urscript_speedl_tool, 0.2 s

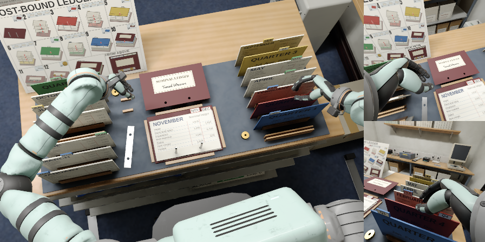R 345 958 420, -63 78 1, -12 -11 99, 13, tips 13 26 105, 17 53 105, 3 52 105. L -142 956 416, 61 78 -16, 34 -44 -83, 14, tips 13 -26 105, 18 -52 106, 3 -52 105. Base. Camera 1132, 1 95 33, 100 -1 0

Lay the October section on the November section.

speedl(in_tool([0.000, 0.000, 0.000, 0.00, 0.00, 0.00]), a=5) # right
rq_move(213) # right
set_thumb([0.000, 0.000, 0.000]) # right
set_index([0.000, 0.000, 0.000]) # right
set_middle([0.000, 0.000, 0.000]) # right
speedl(in_tool([-0.084, -0.046, -0.218, 0.24, 0.21, 0.46]), a=5) # left
rq_move(212) # left
set_thumb([0.000, 0.000, 0.000]) # left
set_index([0.000, 0.000, 0.000]) # left
set_middle([0.000, 0.000, 0.000]) # left
set_base([0.000, 0.000, 0.00])
